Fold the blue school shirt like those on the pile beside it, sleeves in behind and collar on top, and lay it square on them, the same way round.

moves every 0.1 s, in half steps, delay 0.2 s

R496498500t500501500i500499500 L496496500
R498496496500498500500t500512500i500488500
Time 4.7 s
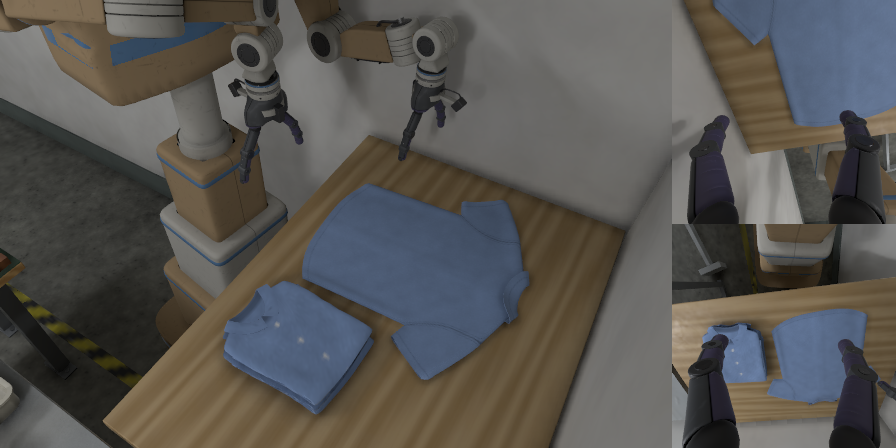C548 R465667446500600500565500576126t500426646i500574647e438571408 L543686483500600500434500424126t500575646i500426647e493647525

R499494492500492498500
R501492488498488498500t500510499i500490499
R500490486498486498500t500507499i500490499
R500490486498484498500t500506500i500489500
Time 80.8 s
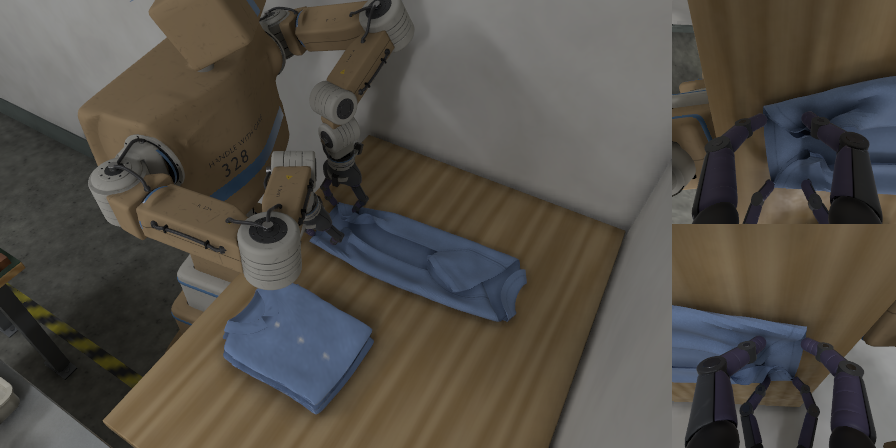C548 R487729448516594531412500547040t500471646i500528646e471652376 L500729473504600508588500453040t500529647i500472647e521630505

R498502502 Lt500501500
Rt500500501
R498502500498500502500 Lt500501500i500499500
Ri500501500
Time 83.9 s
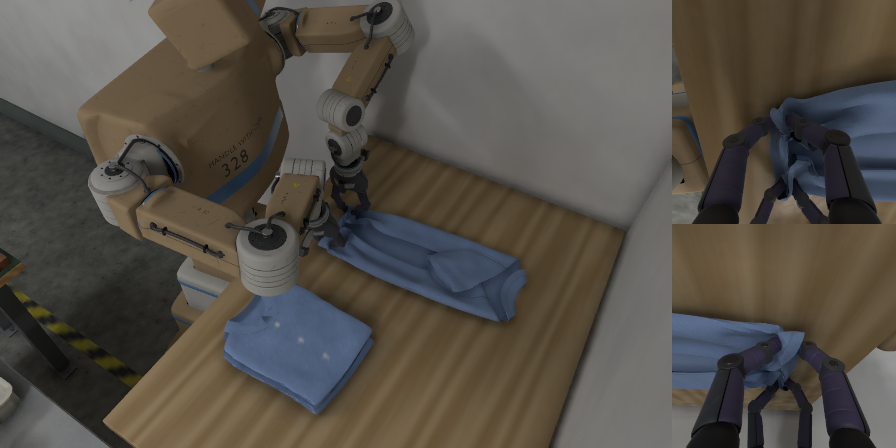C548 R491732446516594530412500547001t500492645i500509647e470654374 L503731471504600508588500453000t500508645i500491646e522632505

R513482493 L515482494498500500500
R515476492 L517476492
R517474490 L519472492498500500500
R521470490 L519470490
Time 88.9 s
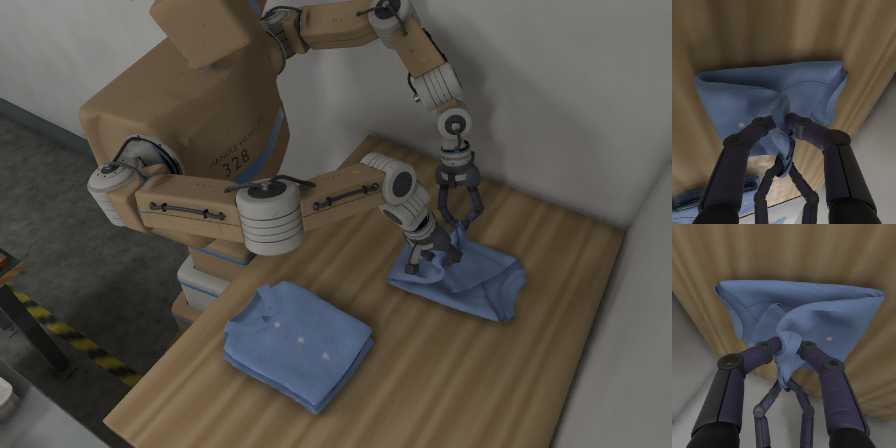C548 R550713416542589516418529549001t500491645i500509646e472639381 L563713442516593467586470458000t500509645i500492646e525632512

R521528488497502494500 L521528490494500497500
R521524488497500494500 L521524490493500495500
R517522490497500494500 L519522490494498497500
R515520490 L515520492496498496500
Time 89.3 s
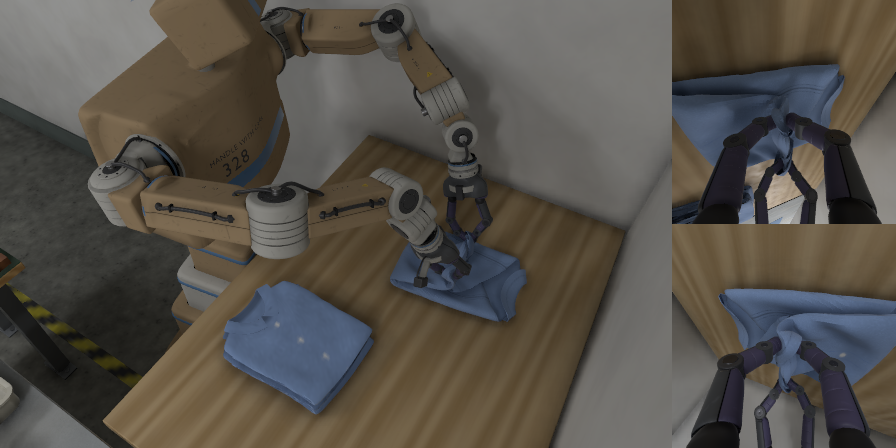C548 R555720413545588514419533549001t500491645i500509646e474643383 L568720439518591463585467459000t500509645i500492646e527638511

R513516491500502496500 L513516493496500496500
R509512493500502496500 L510512495
R504506498 L504504498498500498500
L500500500
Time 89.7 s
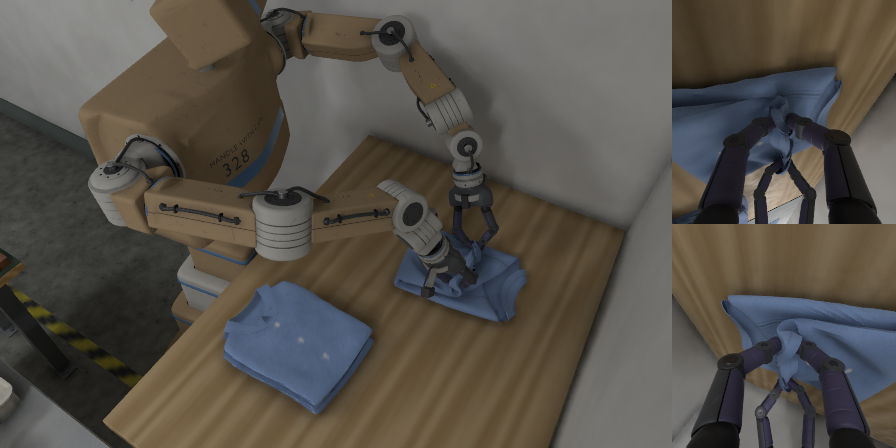C548 R559724411547587513420535549001t500491645i500509646e475647385 L572724437520589460585464461000t500509645i500492646e527643509

hold
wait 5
R496496498
hold
hold
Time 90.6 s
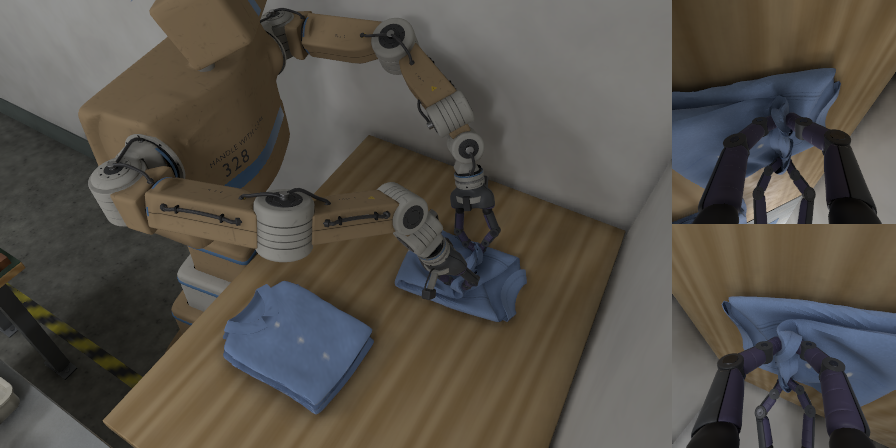C548 R560725411548587513421536549001t500491645i500509646e475648386 L573725436520589459584463461000t500509645i500492646e527644509

hold
R496498500
R498498500498500498500t500520489i500468480 L498496500498500498500t500481489i500531480
R502496498498500496500t500506496i500485492 L502496500t500494496i500514492
R504494498497500494500t500490500i500507499 L504496498498500496500t500510500i500492499
R506494495497502494500t500485501i500515500 L506494497495500494500t500515501i500484501
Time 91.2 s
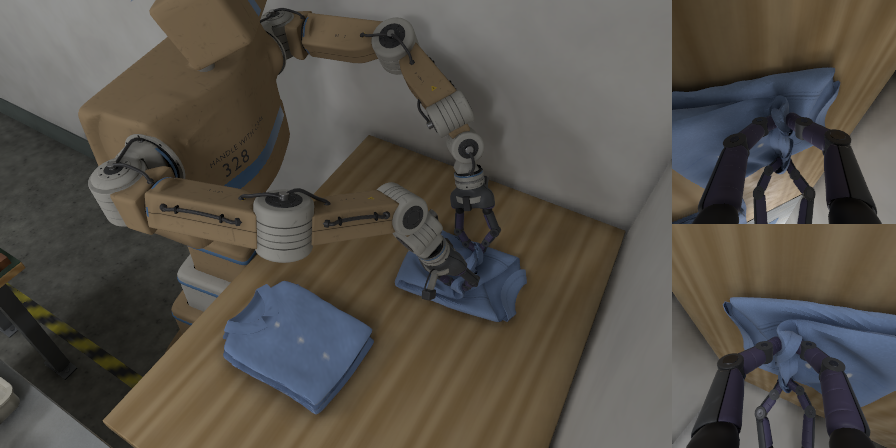C548 R560725411549587512421537549001t500491645i500509646e475648385 L574725436521589459584462461001t500510645i500492646e527644509

R506494495497502494500t500485502i500518501 L506494495495498494500t500515502i500481502
R506494497i500512501 L506494497496498496500t500508501i500488501
R506496497497500494500t500498500i500504500 L506494495498500496500t500502500i500496500
R506496497497500494500 L506494497497500494500t500499500
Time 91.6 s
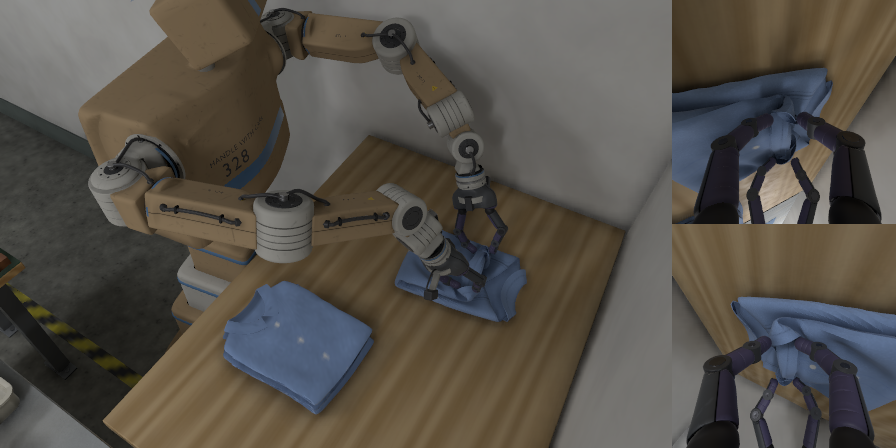C548 R562724410551585510423541549031t500476646i500523646e475649385 L575724435523587457583459463031t500525646i500477646e527645510

R506496495497502494500i500499500 L506496497497500494500
R506494495497502494500 L506496497495498494500
R506494497497500494500 L506496495
R506494497497500494500 L506496495496500496500
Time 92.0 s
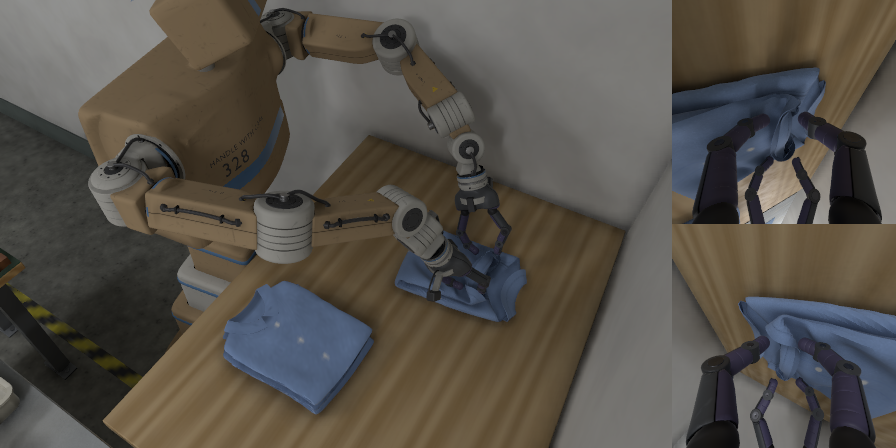C548 R564724409555583508425545549033t500475646i500524646e475649385 L577724434527585455582455464033t500525646i500476646e527646510

R506496495 L506496497495500494500
R506498495498502496500 L506496497495500494500
R508496495497502492500 L506496495495498494500
R510496495497502490500 L508496495495498492500
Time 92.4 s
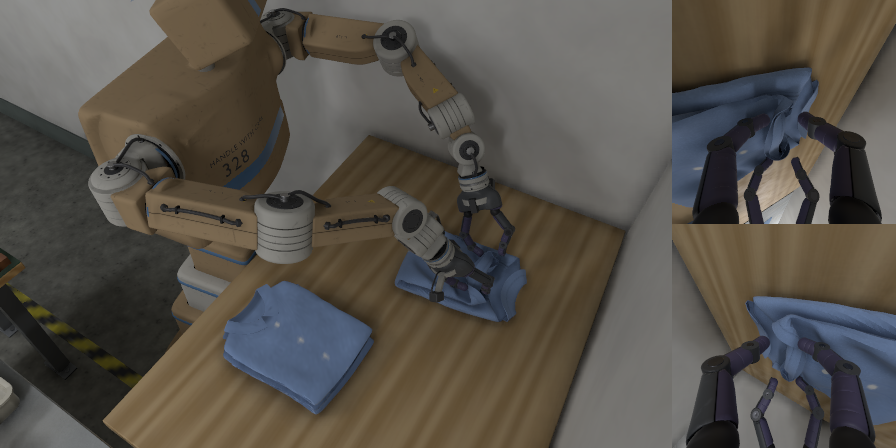C548 R566723408557582507426547548032t500475646i500524646e475649386 L579724433529583453581452466033t500525646i500476646e528646510

R509498493495502490500 L511496493495498490500
R511498493495502490500 L513496493493500491500
R515496492495502490500 L515496492493500491500
R517496492495502490500 L515496492493498491500
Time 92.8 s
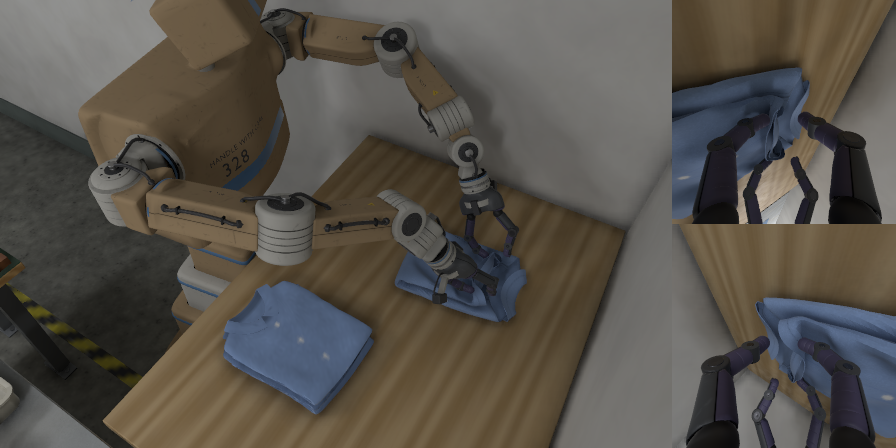C548 R569723406562578504430553548032t500475646i500524646e475650385 L582723431534580450578447468032t500525646i500476646e528647510

R515494492495502489500 L515496492493498491500
R513494491495502489500 L513494493495498490500
R513494491495502490500 L515492492495498490500
R513494491497502492500 L513492493495498490500
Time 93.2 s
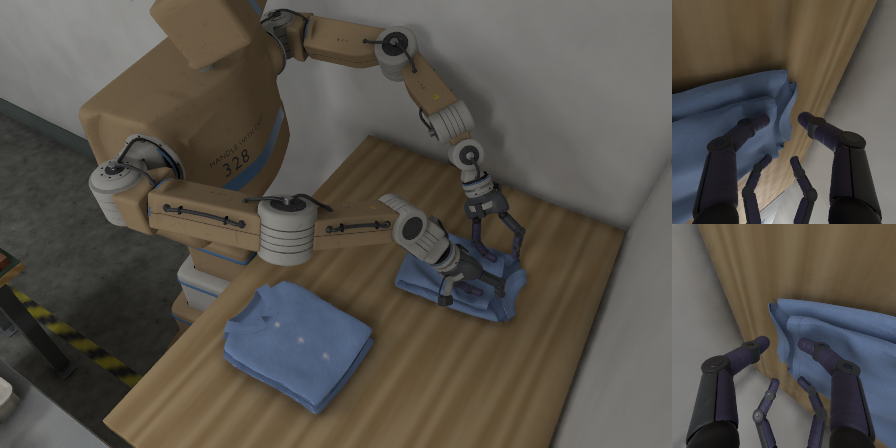C548 R573723405567574500435560547032t500475646i500524646e476652387 L586723429539575447575441471032t500525646i500476646e528650510

R509494493497500492500 L510494495495498492500
R508494495497500492500 L508496495495500494500
R504494498 L504496498498500496500
hold
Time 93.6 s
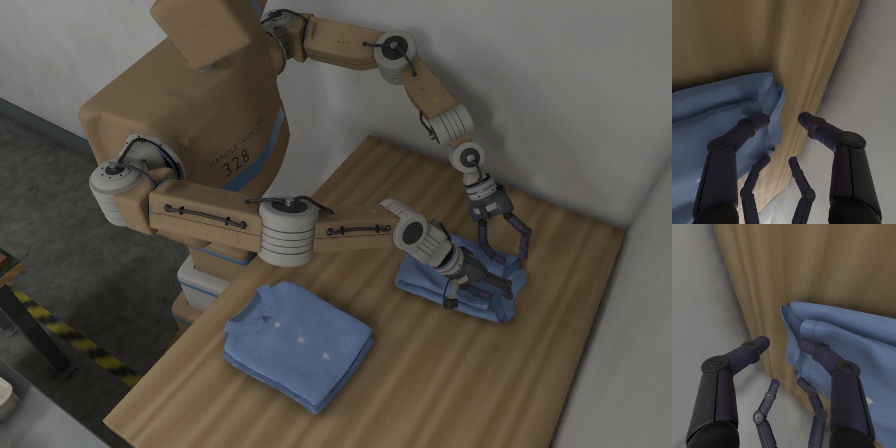C548 R576722403571570498438564545032t500475646i500524646e476653387 L589722427544571445572436474032t500525646i500476646e528651510

hold
hold
L496496500
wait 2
R492488501500500502500t500496500i500504500 L494488505502500502500t500504500i500496500
R490480503500500504500 L491480507506500501500
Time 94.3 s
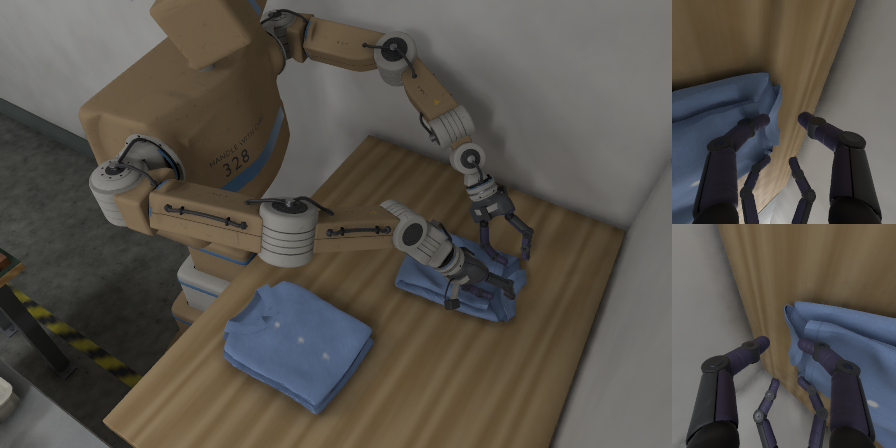C548 R577722402572569497439565545032t500475646i500524646e476654387 L590722427545570444571435475032t500525646i500476646e528652509

R486474503503500506500 L487472507508498503500
R485472506505498508500 L485472508509498505500i500499500
R482468504505498510500 L483468508511500507500
R479468506505498510500 L481466510511500507500
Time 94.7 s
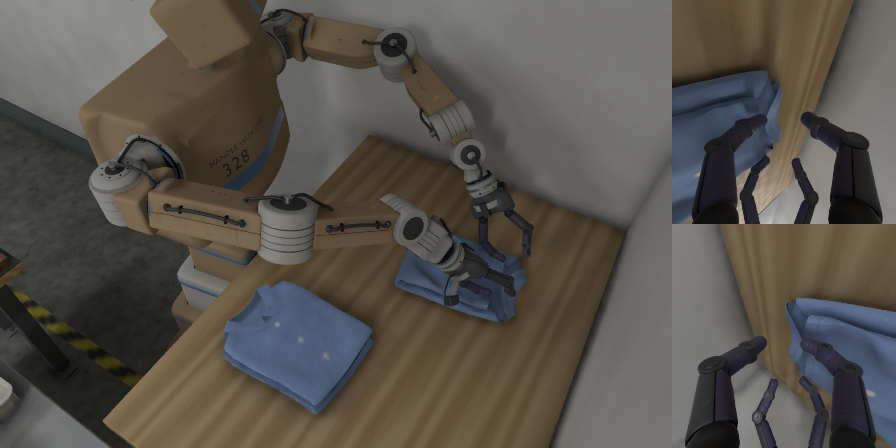C548 R576719403571571498438563546039t500471646i500527646e476651387 L589719428544573447572436473040t500528646i500472646e527649509

R475468509505498511500 L477468515513498507500
R471468511505498513500 L474468517513500509500e486466483
R465472514505498513500 L468472518513500511500
R462476516505498513500 L464474522515500510500
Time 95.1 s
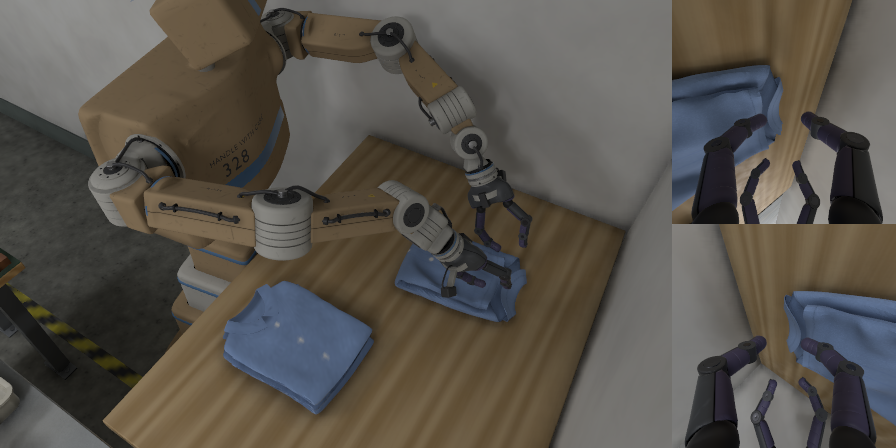C548 R572713404566575502433557547040t500471646i500528646e475646385 L585713430541578453575442469040t500528646i500472646e526642508

R458482519506496515500e494474499 L458482525515500510500
R452484521508496515500 L457484527515498510500
R450490522508498515500 L455490529515498512500
R448494522508498515500 L451492527517500512500
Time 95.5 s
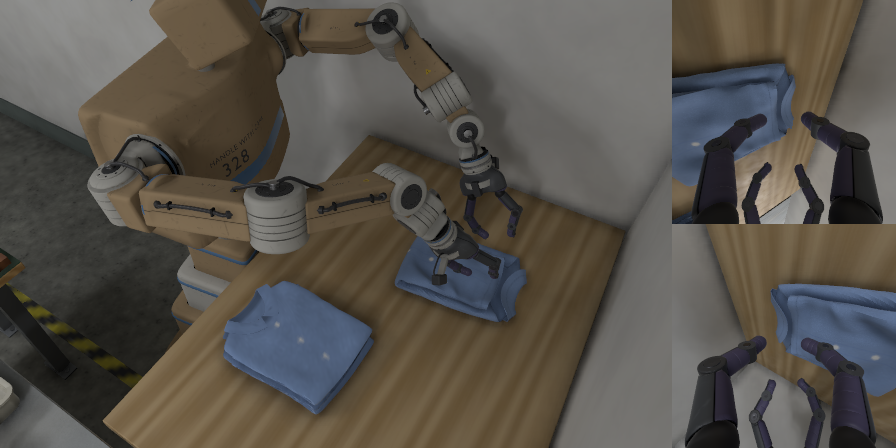C548 R565709408558581506427548548040t500471646i500528646e473640384 L578709434535585461579451463040t500528646i500472646e524635507

R448498522508496517500 L451496527517500512500
R450498522508496517500 L451500527515500512500
R450502522506498515500 L453504527513500511500
R452506523505498513500 L453506527513500511500
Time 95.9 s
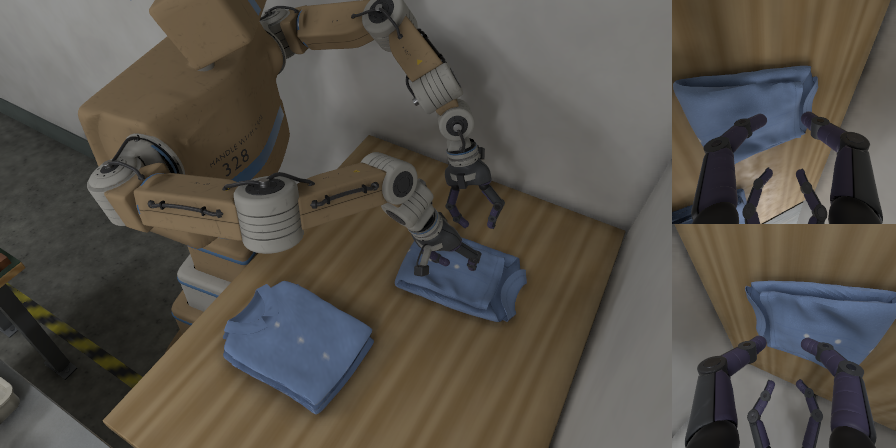C548 R553708413547587513421536549040t500471646i500528646e471636380 L568708440527592473583463459040t500528646i500472646e522629507

R454508521505498513500 L455506527511500513500
R456508519505496513500 L458506525511500511500
R458508519503496514500 L462508524511500511500
R462508518503498514500 L464510522509500511500
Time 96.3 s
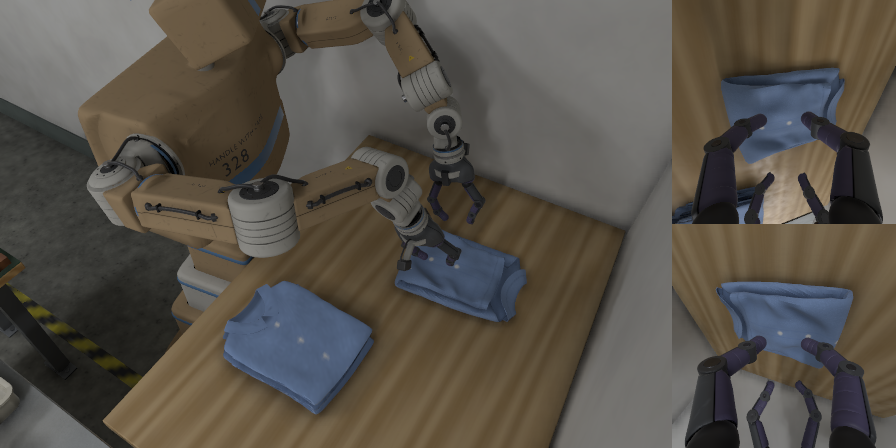C548 R545709417540590516417528549040t500471646i500528646e470636378 L559709445521596480585472456040t500528646i500472646e522627508

R466508516503498512500 L466510518507500509500
R467508516503498512500 L468510518509500509500
R469508513503498510500 L470508517509500507500
R473506511503498508500 L473506515507500507500
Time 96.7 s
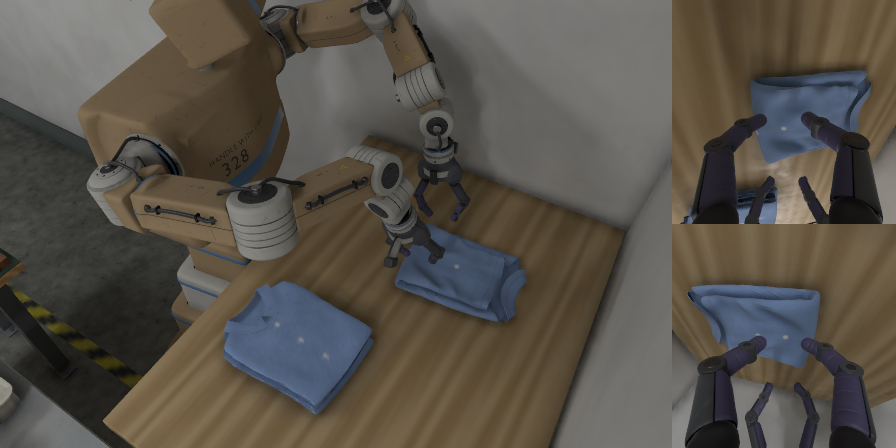C548 R537712420531593520414519548040t500471646i500528646e470637377 L552712449514598486587481455040t500528646i500472646e522627509

R475506511503500508500 L477504513505500506500
R479506508503500508500 L481504510505500506500
L489502507
R494498503
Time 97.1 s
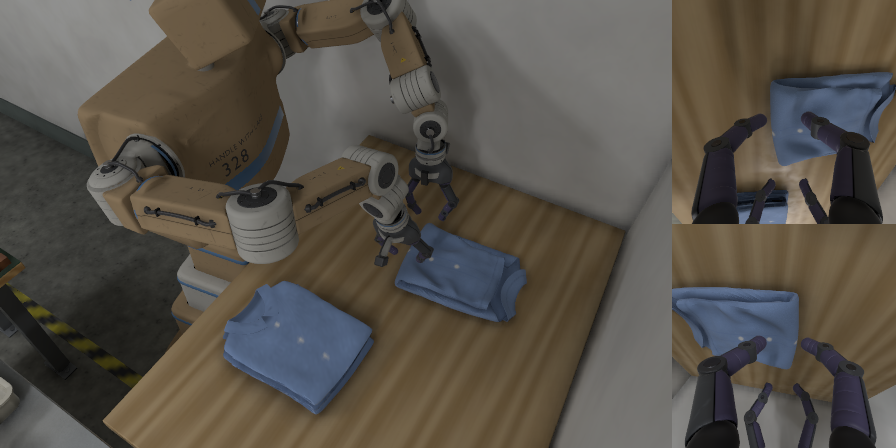C548 R531714423525594522413512548040t500471646i500528646e470637377 L547714452509599491588488454040t500528646i500472646e522627508

hold
hold
R498502500t500504500i500497500 L498502502t500497500i500504500
R500506498t500505499i500492498 L500506502t500494499i500508499
R500512498498500502500t500503500i500497500 L502510502t500497500i500503500
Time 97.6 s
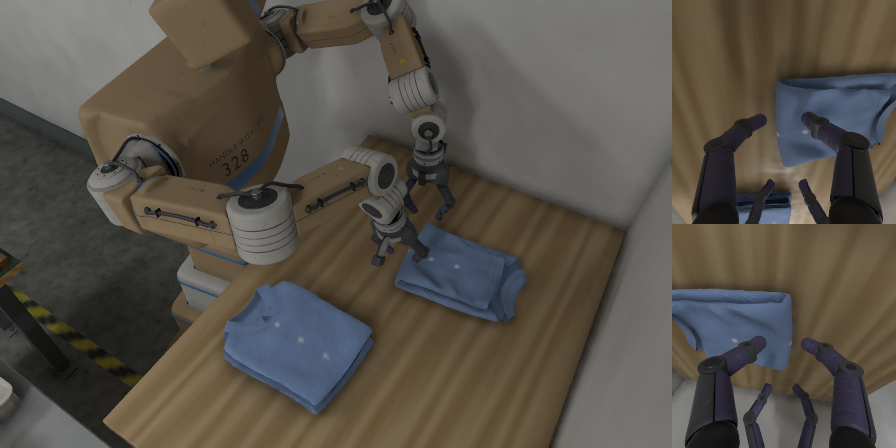C548 R530714423523595523413510548040t500471646i500528646e470638377 L546714453508599492588490454040t500528646i500472646e522627508

R500516498t500506499i500491498 L502516502t500494498i500508498
R498520498t500499501i500502501 L500520502500500502500t500501501i500498501
R498524498498500500500t500499501 L500524500t500502501
R498526498498500502500 L500526500i500496501
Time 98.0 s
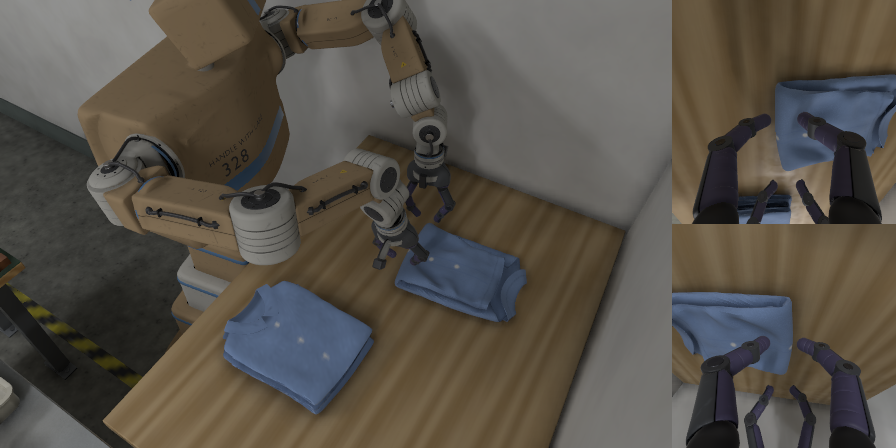C548 R530717423522595522413509548029t500476645i500522646e470639377 L546717453508599492588490454029t500523645i500478646e522629508

R500528500498500502500t500499500 L500528500t500501500
R500530500 L500530502
R498530498496500500500 L500530502
R498528498 L498528500500500500500
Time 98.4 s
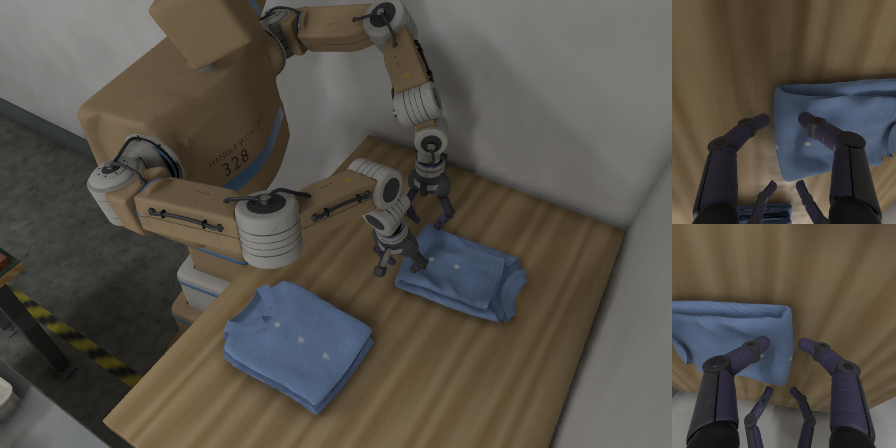C548 R530723422521596521412509548032t500475646i500524646e472643378 L547723453506600493588491454033t500525646i500476647e523633506

R498524500498500502500 L498524500
R498520500 L498520502
R498516502 L498518502500500500500
R498510502
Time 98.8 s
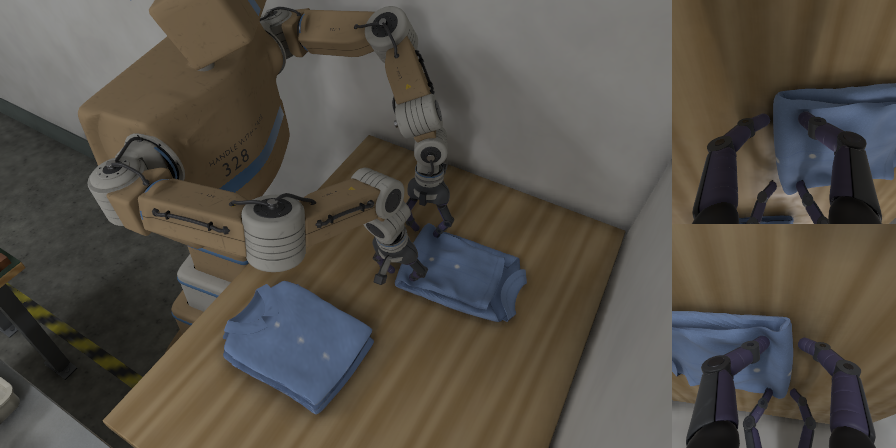C548 R530729422520596519412509547033t500475646i500525646e473646380 L547729453506600493588491454033t500525646i500475647e524637505

R496504500
hold
L498502502
Rt500504501i500496501 Lt500496500i500505500
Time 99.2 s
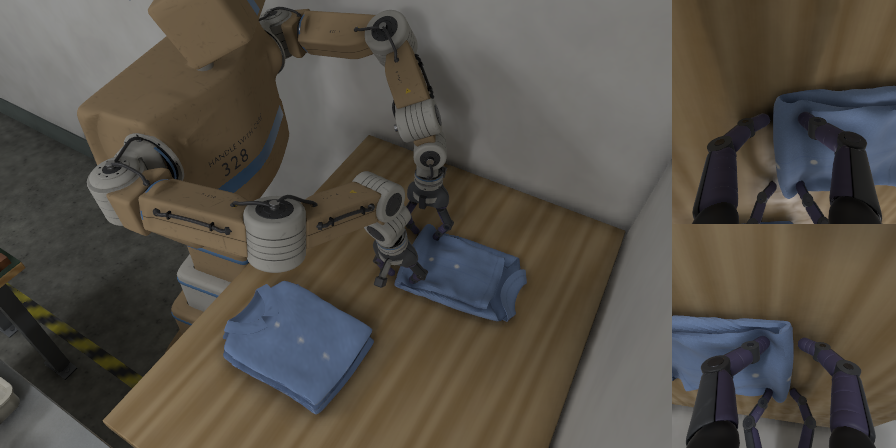C548 R530731422520596519412509547033t500475646i500524646e473647380 L547731453507600493588491454033t500525646i500475647e524639505

R498504500 L498502502
R500504498t500505500i500496500 L500502500t500496500i500505500
R502504498t500506500i500494500 L500502500t500496500i500505500
Rt500506500 L500502500t500496500i500505500
R500502500t500505500i500495500 L500502502t500496500i500505500
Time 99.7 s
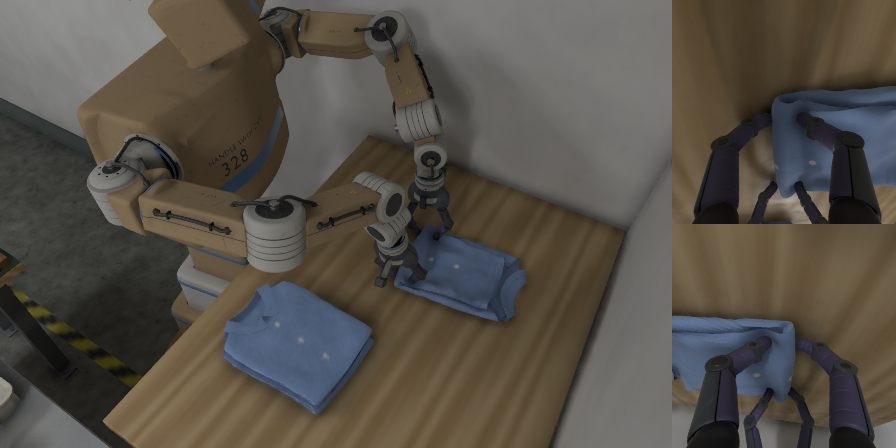C548 R531731422520596519412509547027t500478646i500521647e473647380 L548731452507599492588490454026t500522646i500480647e524639505

R498504500t500499500i500494500 L500502502t500496501i500505500
R498504500i500494500 L500502500i500506500
R500504498i500494500 L500502500t500501500i500506499
R502502498i500493499 L502504500i500507499
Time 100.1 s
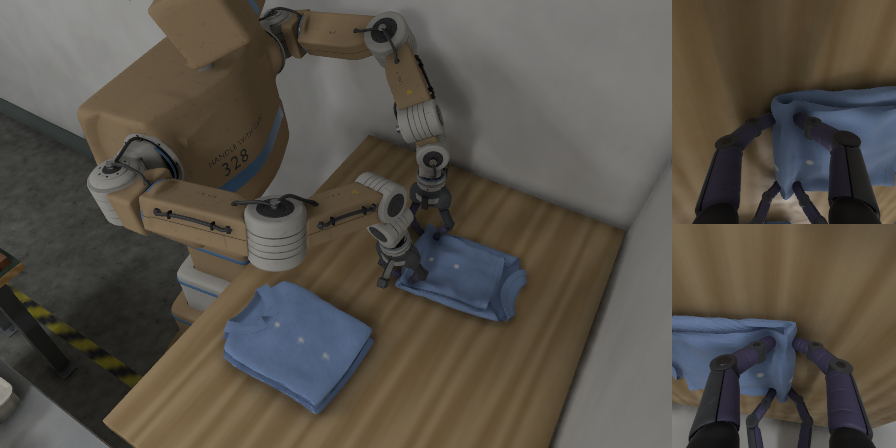C548 R532731421521596519412509547018t500482646i500516647e473647381 L548731452507599492588491454019t500519646i500483647e524639504

R502502498i500493499 L502504500i500507499
R502502498i500493499 L502502500
R502502498i500493499 L502502500i500507499
R500502498i500493499
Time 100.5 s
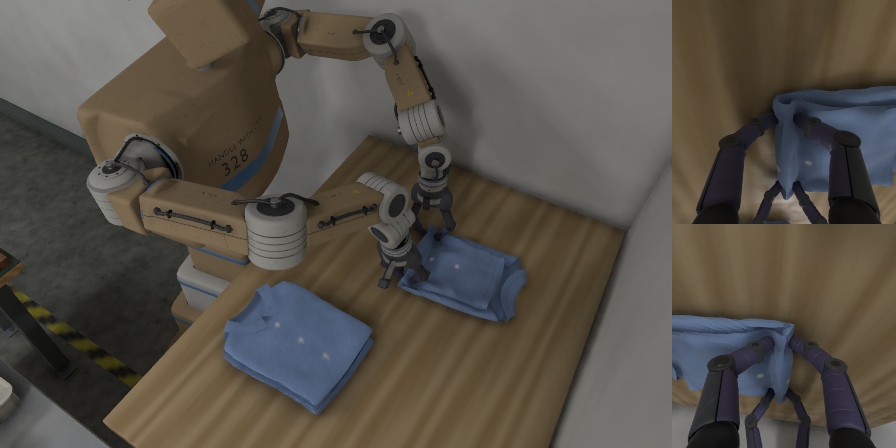C548 R532731421520596519412509547014t500481646i500512647e473648381 L549731452506600493588491454016t500519646i500487647e523639503

Ri500492499 Li500506500
Ri500492499 Li500505500
Rt500501500i500495498 Li500506500
Rt500511497i500482491 Li500507499
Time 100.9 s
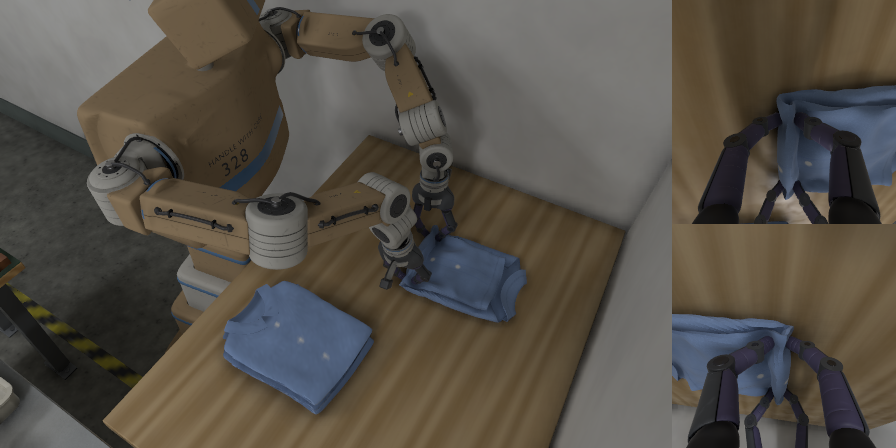C548 R533731421520596519412509547011t500481646i500508648e474648382 L550731451506600493588491454010t500519645i500492647e523640503

Rt500520492i500470481 Lt500496499i500509496
Rt500526488i500463474 Lt500485495i500522487
Ri500465475 Lt500476490i500533477
Lt500475488i500534475
